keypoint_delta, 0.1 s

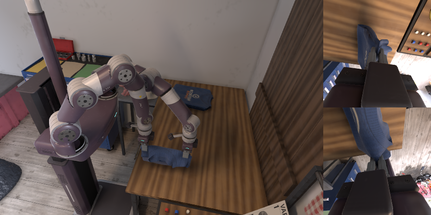R -59 858 706, -1 100 0, -18 0 -98, 11. L 153 861 668, 0 100 1, -19 1 -98, 12. Base. Camera 1865, 2 64 77, 100 -3 0

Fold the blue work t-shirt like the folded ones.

R500496500499499495500499505 L500495500501501504499501495
